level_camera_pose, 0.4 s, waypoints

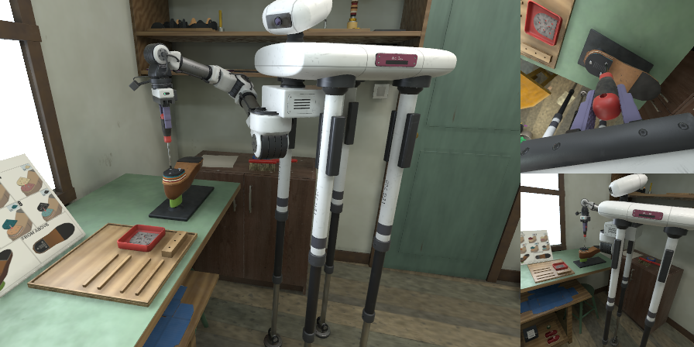R -324 193 1010, 4 100 2, -51 0 86, 31. Base. Camera 521, 1 35 94, 100 -2 0
R419548503504600502449500586031 B500500500

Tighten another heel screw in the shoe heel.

R420549502503600499547499588022
